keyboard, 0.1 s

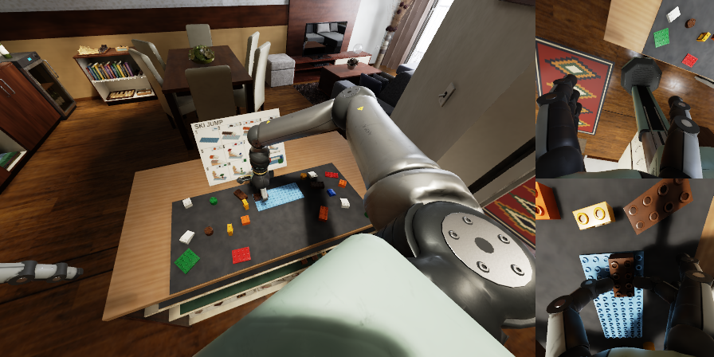R -30 652 490, -1 100 -3, -34 3 94, 25, tips 0 -24 130, 23 78 145, 0 18 131, -23 78 145. L -371 304 36, 1 100 0, 84 -1 54, 126, tips 0 76 145, 23 -74 147, 0 -74 147, -23 -74 147. Base. Head -33 48. Camera 688, 0 74 67, 100 0 0

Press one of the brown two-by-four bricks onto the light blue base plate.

R> f4 x15
